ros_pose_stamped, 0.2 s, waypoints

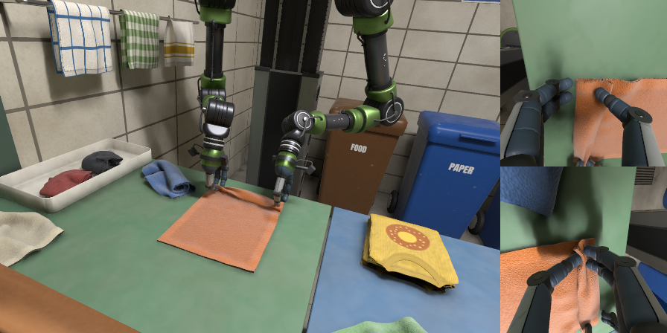R 301 -84 829, -33 0 -94, -94 0 33, 3, tips 0 -11 145, 12 8 147, -12 10 147. L 279 117 822, 10 0 -99, 99 0 10, 32, tips 0 25 145, 12 -24 147, -12 -24 146. Base. Camera 1011 264 1273, -86 -29 -43, -36 93 8
right_pose: {position: {x: 0.3007, y: -0.0843, z: 0.8286}, orientation: {x: 0.697, y: -0.698, z: -0.117, w: 0.118}}
right_gripper: {position: 0.0031}
right_thumb: {thumb_x: 0.0000, thumb_y: -0.0109, thumb_z: 0.1453}
right_index: {index_x: 0.0115, index_y: 0.0085, index_z: 0.1472}
right_middle: {middle_x: -0.0115, middle_y: 0.0100, middle_z: 0.1472}
left_pose: {position: {x: 0.2791, y: 0.1169, z: 0.8225}, orientation: {x: 0.707, y: 0.705, z: 0.035, w: 0.037}}
left_gripper: {position: 0.0318}
left_thumb: {thumb_x: 0.0000, thumb_y: 0.0250, thumb_z: 0.1455}
left_index: {index_x: 0.0115, index_y: -0.0241, index_z: 0.1466}
left_middle: {middle_x: -0.0115, middle_y: -0.0236, middle_z: 0.1463}
base: {forward: 0.0000, left: 0.0000, turn_left: 0.000}

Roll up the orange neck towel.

right_pose: {position: {x: 0.3015, y: -0.0849, z: 0.8282}, orientation: {x: 0.696, y: -0.697, z: -0.122, w: 0.121}}
right_gripper: {position: 0.0000}
right_thumb: {thumb_x: 0.0000, thumb_y: 0.0009, thumb_z: 0.1402}
right_index: {index_x: 0.0115, index_y: -0.0014, index_z: 0.1431}
right_middle: {middle_x: -0.0115, middle_y: -0.0014, middle_z: 0.1426}
left_pose: {position: {x: 0.2827, y: 0.1169, z: 0.8234}, orientation: {x: 0.707, y: 0.705, z: 0.034, w: 0.036}}
left_gripper: {position: 0.0205}
left_thumb: {thumb_x: 0.0000, thumb_y: 0.0184, thumb_z: 0.1455}
left_index: {index_x: 0.0115, index_y: -0.0173, index_z: 0.1466}
left_middle: {middle_x: -0.0115, middle_y: -0.0182, middle_z: 0.1463}
base: {forward: 0.0002, left: 0.0000, turn_left: 0.000}
